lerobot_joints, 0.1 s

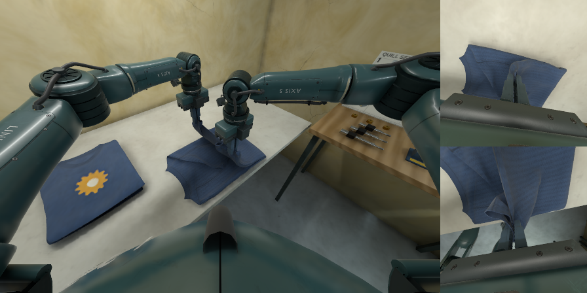R joints 100 21 -102 96 -81 81 33, 445 -41 949, 0 0 -100, 65 -76 0, 6. L joints 95 10 -101 47 -79 86 77, 611 99 949, 0 0 -100, 65 -76 0, 4. Torso joints 376. Base. Head 0 46. Camera 110 0 1305, 70 0 -72, 0 -100 0
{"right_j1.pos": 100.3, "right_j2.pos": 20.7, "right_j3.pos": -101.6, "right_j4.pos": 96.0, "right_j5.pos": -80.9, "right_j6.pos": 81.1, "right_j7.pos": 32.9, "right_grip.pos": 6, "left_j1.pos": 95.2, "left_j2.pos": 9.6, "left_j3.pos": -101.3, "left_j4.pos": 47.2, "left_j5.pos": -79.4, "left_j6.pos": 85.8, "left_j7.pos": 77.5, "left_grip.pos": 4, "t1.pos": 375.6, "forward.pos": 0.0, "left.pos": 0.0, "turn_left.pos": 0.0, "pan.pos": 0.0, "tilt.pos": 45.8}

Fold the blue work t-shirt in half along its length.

{"right_j1.pos": 100.0, "right_j2.pos": 18.5, "right_j3.pos": -103.0, "right_j4.pos": 97.5, "right_j5.pos": -83.3, "right_j6.pos": 80.3, "right_j7.pos": 36.8, "right_grip.pos": 7, "left_j1.pos": 94.8, "left_j2.pos": 15.6, "left_j3.pos": -101.5, "left_j4.pos": 56.6, "left_j5.pos": -80.6, "left_j6.pos": 81.9, "left_j7.pos": 81.2, "left_grip.pos": 1, "t1.pos": 375.6, "forward.pos": 0.1, "left.pos": -0.1, "turn_left.pos": 0.0, "pan.pos": 0.0, "tilt.pos": 45.7}
